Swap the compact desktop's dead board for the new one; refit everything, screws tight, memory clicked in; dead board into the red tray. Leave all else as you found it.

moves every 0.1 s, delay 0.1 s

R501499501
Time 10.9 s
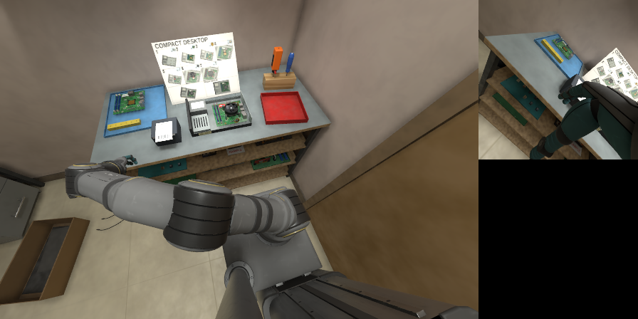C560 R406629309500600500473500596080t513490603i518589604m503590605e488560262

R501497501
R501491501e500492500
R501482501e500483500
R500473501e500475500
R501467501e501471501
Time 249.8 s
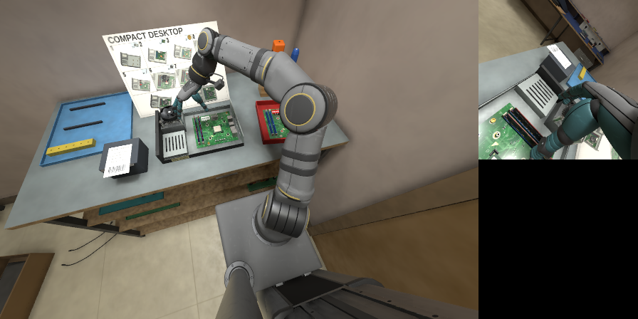C560 R463605353502600499406501467080t513490603i518589604m503589605e537559307

R503487502502505501500
R505477503504508501500e506494489
R507467504505512501500e509492485
R508457504506516501500e510490481
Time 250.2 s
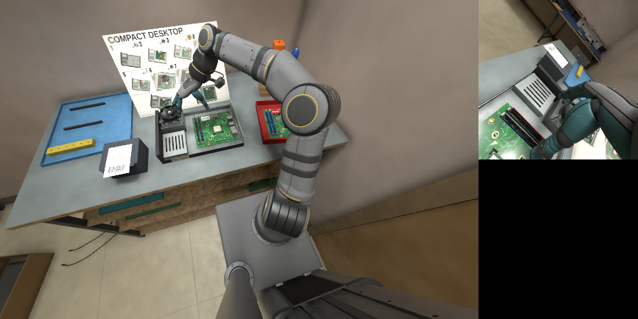C560 R463602354501600501404501471080t513490603i518589604m503590606e538557305

R509450502508520501500e509487475
R508444499509524501500e506486469
R506442496510526501500e503485464
R502442492510528502500e497485462
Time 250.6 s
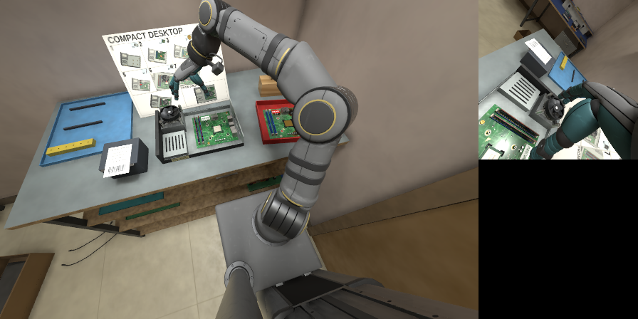C560 R464580361501600509400502492080t513490603i518589604m503590606e539548304

R496446489510530502500e491486461
R490454486510531502500e484488461
R481465486510531501500e477491464
R473478488508531502500e470494469
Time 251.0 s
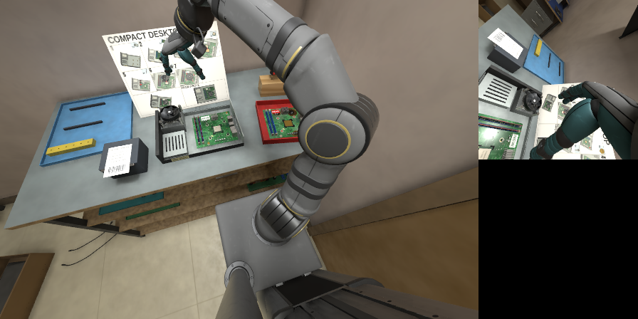C560 R464562358504598520403498526080t513490603i518589604m503590605e537543291

R466493493507530502500
R461508499504530502500
R459523506502528503500e457504492
R459535512500527504500e459507502
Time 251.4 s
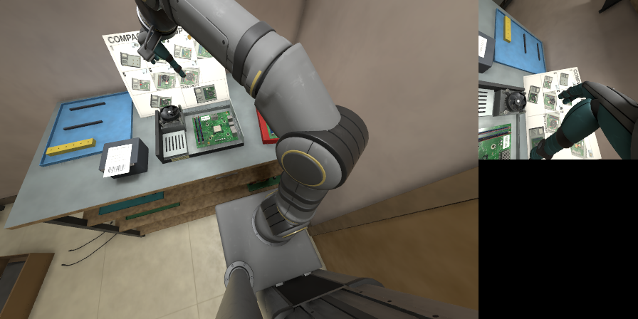C560 R454557355511596526419493558080t513490603i518589604m503590605e526542282

R463546519497525505500e464510513
R467554524495524506500e466512519
R473557526493522508500e471513523
R480557527492520508500e477513525
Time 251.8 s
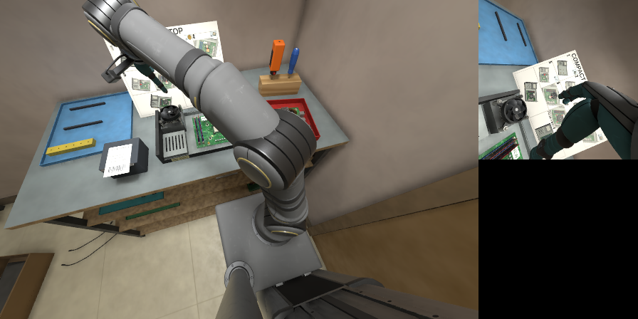C560 R441571360514597520440492579080t513490603i518589604m503590605e513545284

R485554526492519509500e482513526
R490549524492517509500e487513525
R493542520492515508500e491512523
R496534517493512508500e495510520
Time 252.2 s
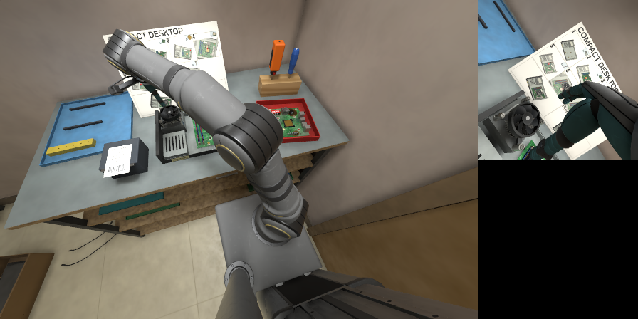C560 R434589368508599509460495592080t513490603i518589604m503590605e505549292

R498526513494509506500e497507516
R500517509496506504500e499505511
R500509505498504503500
hold
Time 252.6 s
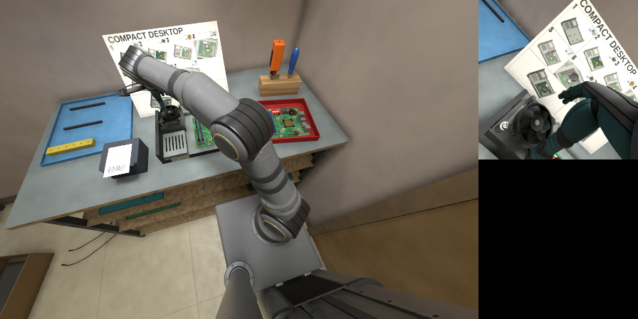C560 R433599372501600501472500596080t513490603i518589604m503590605e504552298

hold
R501499500500500500500
R502499500
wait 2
R501500501
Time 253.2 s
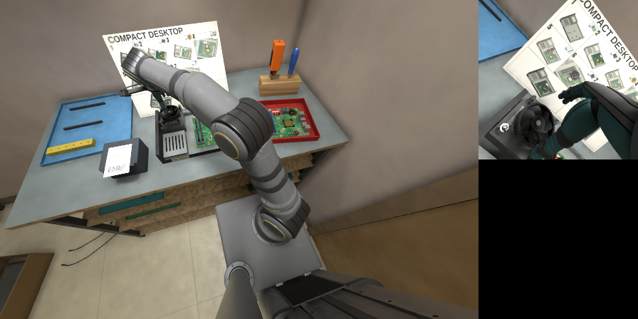C560 R433600373500600500474500596080t513490603i518589604m503590605e504552299

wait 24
R501505500
R501512500500501500500
R501521501500502500500
R501526501500503500500
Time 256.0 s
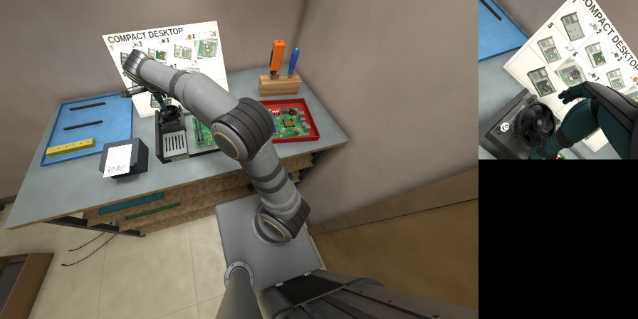C560 R433602373500600500474500596080t513490603i518589604m503590605e504552299

R501525501500503500500
R501520500500503500500
R501512500
hold
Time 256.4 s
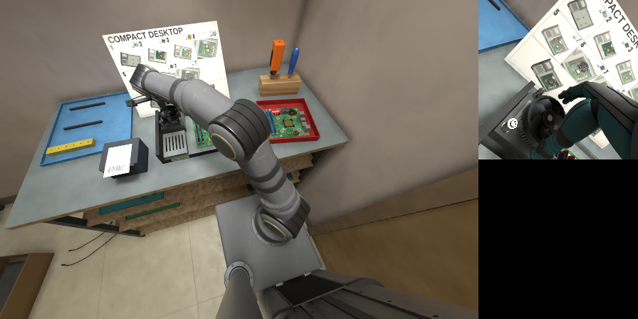C560 R433610373500600500477500597080t513490603i518589604m503590605e502553299

hold
hold
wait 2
Rt500509501i500492501m500495499
Rt500510501i500491501
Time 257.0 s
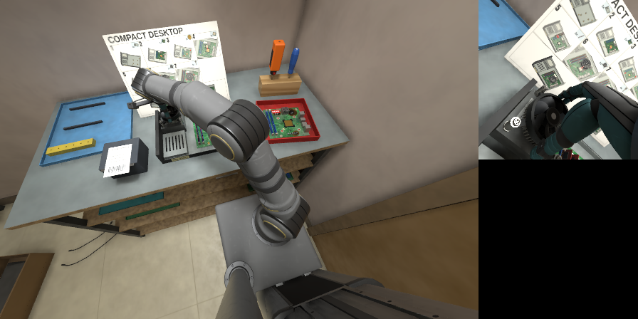C560 R433611373500600500478500598080t513490603i518589604m503590605e502553299

Rm500495500
Rt500502500i500499500m500494500
Rm500494501
Rm500495500
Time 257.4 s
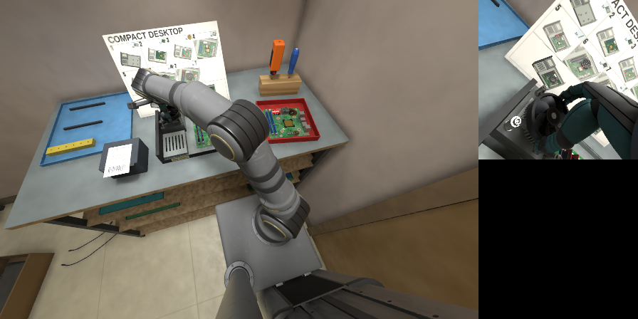C560 R433612373500600500478500598073t513497604i518583605m503582605e502553299

Rt500506501i500495501m500499500
Rt500521501i499487502m500495500
Rt501534498i499478501m500490500
Rt502539495i499474500m500487499
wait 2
R502488501
R506478500
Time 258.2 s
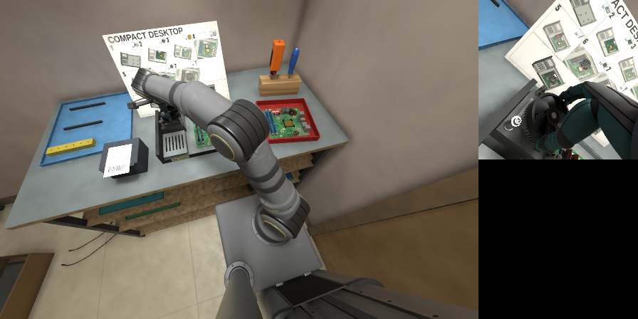C560 R433611373500600500478500598068t513500605i518582605m503581605e502553299

R522475497500499500500
R541482494
R555490491500498500500
R561495490500498500500
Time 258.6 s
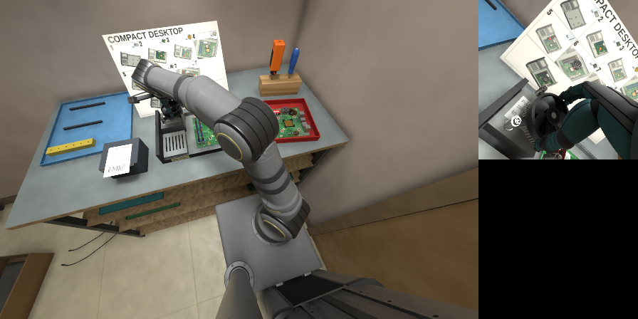C560 R439605372500600500477500597068t513500605i518582605m503581605e507550296

R563498490500498500500
R563499490
R563499490499498500500
R561500490
